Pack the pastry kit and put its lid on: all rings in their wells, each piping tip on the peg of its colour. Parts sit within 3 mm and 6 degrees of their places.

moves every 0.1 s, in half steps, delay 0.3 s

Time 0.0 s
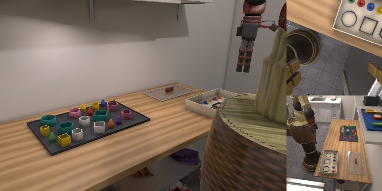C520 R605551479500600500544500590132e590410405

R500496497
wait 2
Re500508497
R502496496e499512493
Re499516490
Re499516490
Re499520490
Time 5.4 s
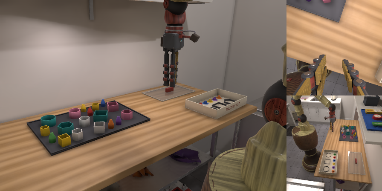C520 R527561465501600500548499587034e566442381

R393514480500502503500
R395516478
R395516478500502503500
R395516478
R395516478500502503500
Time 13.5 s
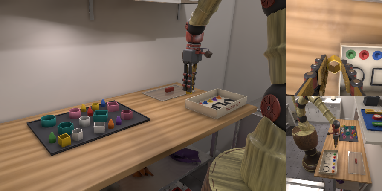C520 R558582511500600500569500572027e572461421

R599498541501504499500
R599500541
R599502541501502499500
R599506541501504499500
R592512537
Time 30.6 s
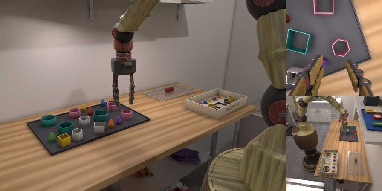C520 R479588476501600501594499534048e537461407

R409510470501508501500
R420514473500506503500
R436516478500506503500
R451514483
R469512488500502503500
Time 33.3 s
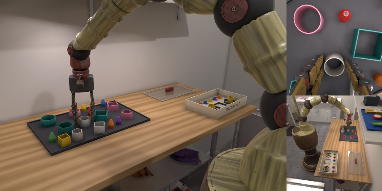C520 R441603465500600500597500523048e512480408

hold
hold
hold
R501476499
R503454500
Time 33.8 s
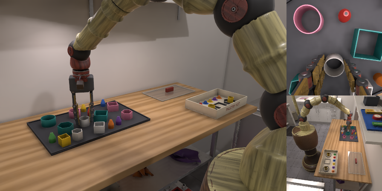C520 R441604465500600500597500523040e512480408

R511428500
R525420504500502500500
R553428513500506500500
R584450523499508499500
R604472529499508499500
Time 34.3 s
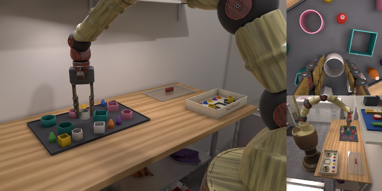C520 R442593466499600501597501523040e515475407

R608484530499506499500
R607492529501506499500
R607494529501508499500
R605496527500508497500
R605496527500506497500
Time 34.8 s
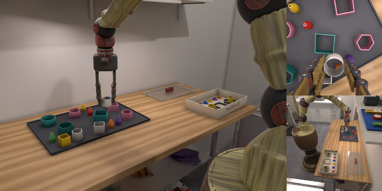C520 R467583473499600500599501517040e530464405

R607498529500506497500
R607498529501506499500
R605496527501508499500
R607496526501508499500
R605496527500506497500
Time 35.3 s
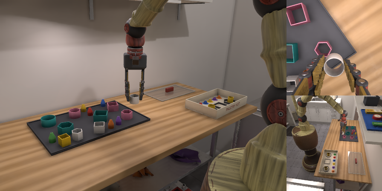C520 R496583482499600500599501510040e544458407

R605498527499506499500
R605496527500508500500
R607496526501508499500
R607496526500506497500
R605498527500506497500
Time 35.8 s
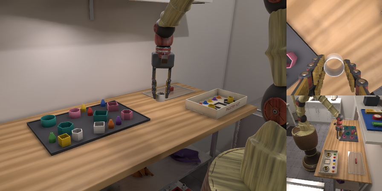C520 R524583490499600500600501504040e556456409

R604500529501506499500
R605502527501508499500
R605504527500508497500
R604506529500506497500
R595508526501506499500
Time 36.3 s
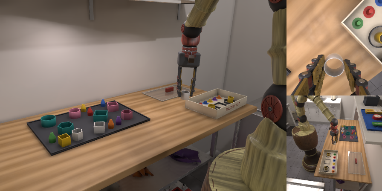C520 R551584498499600500600501498040e568456412

R586512521501506499500
R569514518501504499500
R553518513501504499500
R535516508
R523510504501502499500
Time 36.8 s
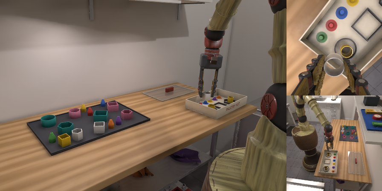C520 R579587506499600500600501491040e579459418

hold
R503498497
hold
hold
hold
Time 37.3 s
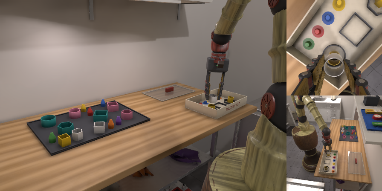C520 R587591508500600500599500489040e583462421

hold
R500496497
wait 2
R499510496
R500522494
R502526496
R501522499
R500522497
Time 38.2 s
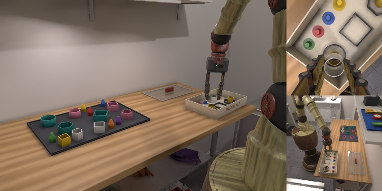C520 R586592508500600500599500489040e583462422

R500524497
R502522496
R502518496
R500512497
R500506497
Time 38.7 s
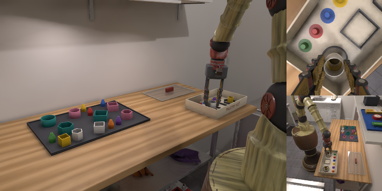C520 R586599508500600500599500489040e583466425

hold
R502498496
hold
hold
R500496497500500500510
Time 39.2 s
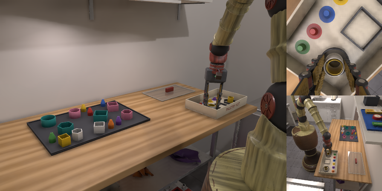C520 R586603508500600500599500489040e583467426

R500496497500500500506
hold
hold
hold
hold
R501494499
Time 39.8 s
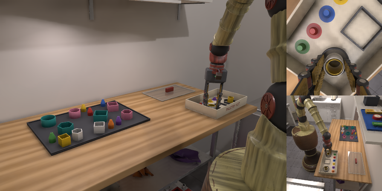C520 R586603508500600500599500489042e583467426

R501478499
R499458496
R486440488500502500500
R468432481500506500496
R442446470500508500500
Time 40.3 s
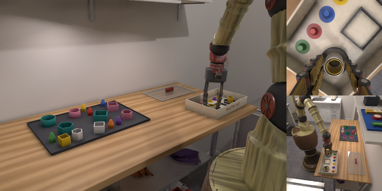C520 R586602508500600500599500489046e583467426

R418466459500510500500
R407484453499510499500
R404490453499510501500
R405494452499510501500
R407496450499510501500
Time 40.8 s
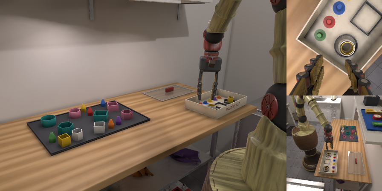C520 R577589503500600501599500484046e577458416

R407496450500510503500
R405496452500510503500
R404496453499510501500
R404498450499510501500
R405498452500512503500
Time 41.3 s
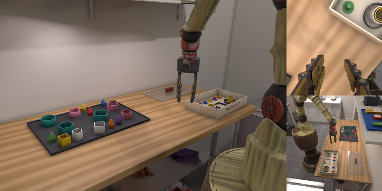C520 R550588490501600501597499475042e567454408

R405496452500512503500
R405496452499510501500
R405496452499510501500
R404498453500510503500
R404496453500510503500
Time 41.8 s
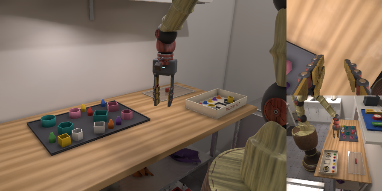C520 R521588476501600501593500464042e556453402

R405496452500510503500
R405496452500510503500
R405498452499510501500
R405498454499512501500
R404500453499512501500
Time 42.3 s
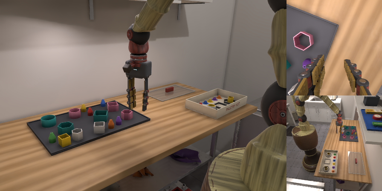C520 R495588463501600501589500455042e546454397

R405502452500510503500
R407504453500510503500
R408506455500510503500
R415510459500508503500
R426514462499508501500
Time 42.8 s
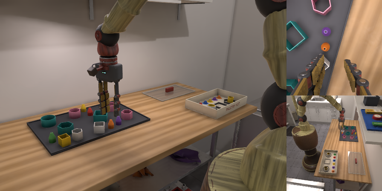C520 R468588450501600500584499446042e533458394

R442516470499508501500
R454516477500506503500
R469514485500504503500
R483510491
R494504497
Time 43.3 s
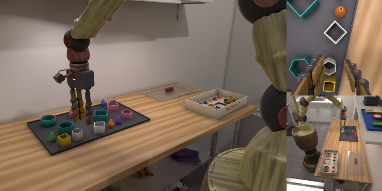C520 R448592440501600500580499440042e520464392

hold
hold
hold
hold
R503498500
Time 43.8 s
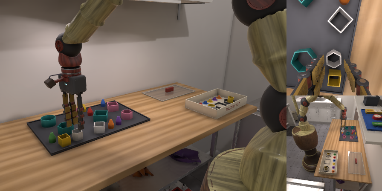C520 R441595437500600500578500438042e516467392

R504498502
hold
hold
hold
R501506499
R500516500500502500500
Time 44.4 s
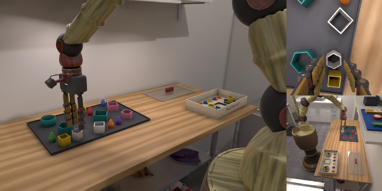C520 R442595437500600500578500438042e517467392

R500526500
R501526501
R503522500
R503514500501500501483
R504508499
R503502500
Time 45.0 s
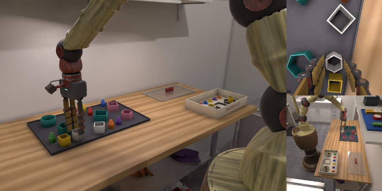C520 R441601437501600500578499437042e514469393

hold
hold
R501498499
hold
hold
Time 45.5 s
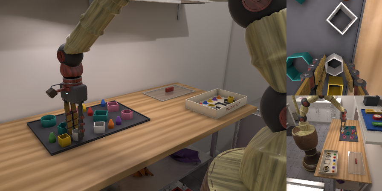C520 R441603437500600500578500437036e514470394

R503498500
hold
hold
R503478500
R504456502
R508430503500498500500
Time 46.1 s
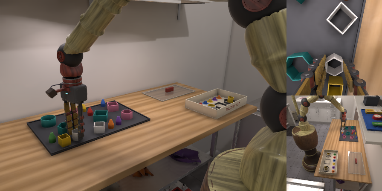C520 R441603437500600500578500437035e514470394

R521420508
R547428524500496500500
R574448541499496499500
R590468550499496499500
R594482554499494499500
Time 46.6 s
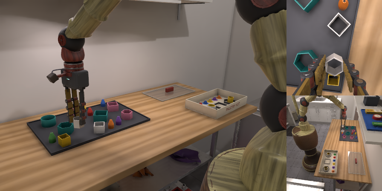C520 R443591438500600501578501438035e519464391

R596492553501494499500
R595494551501496499500
R595496551501494499500
R595498551500494497500
R596498550500494497500
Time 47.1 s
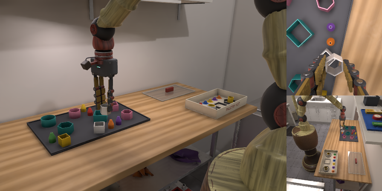C520 R466583451499600500581500442035e534456394

R595496551501496499500
R595498551501496499500
R595498551501494499500
R595496551501494499500
R595496551501494499500
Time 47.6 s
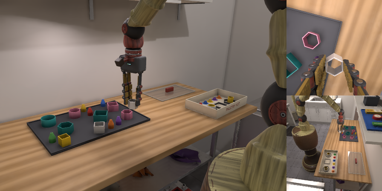C520 R494583467500600500584500446035e545454398

R593496550501494499500
R593496550501496499500
R593496550501496499500
R595496551501494499500
R595496551501494499500
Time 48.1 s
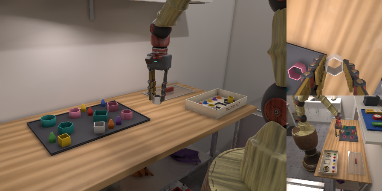C520 R520583482499600500587500451035e556453403

R595498548501494499500
R595496548
R593496550500496497500
R593498550500494497500
R593498550501494499500
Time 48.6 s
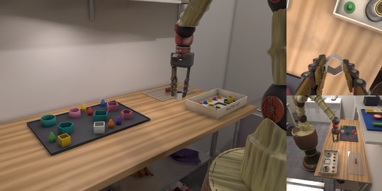C520 R543583495499600500589501455035e565455411

R593496550501494499500
R593496550501494499500
R593496550
R595496551503496497500
R595498548503494497500
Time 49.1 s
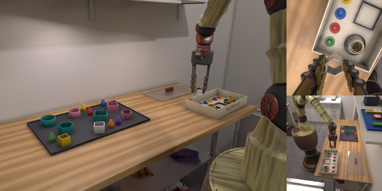C520 R569583510499600499591500459035e575460420

R593502550503494500500
R593504550503494500500
R592508548501496499500
R585510544501496499500
R575512539501496499500
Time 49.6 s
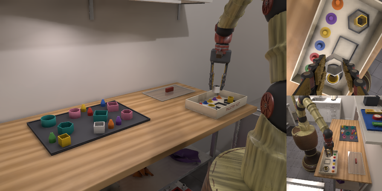C520 R595583525500600500593500464035e586468430

R560514532501496499500
R546516523
R532514514501498499500
R520510506
R508504500
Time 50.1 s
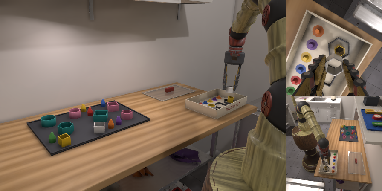C520 R616587537499600499595500468035e597480441

hold
R500496497
hold
hold
hold
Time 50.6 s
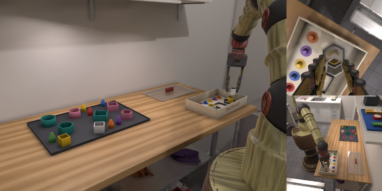C520 R621591539500600500595500469035e600484443

hold
R499496496
hold
R500496494
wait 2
R500510497
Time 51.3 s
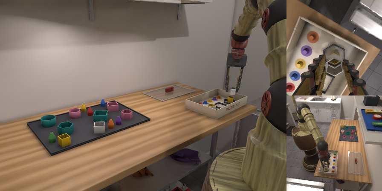C520 R621591539500600500595500469035e599484443

R502524496
R502528496
R502522496
R500520497
R500522497
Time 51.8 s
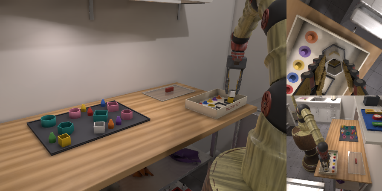C520 R621594539500600500595500469035e600485444

R500522497
R500520497
R502512496
R502506496
hold
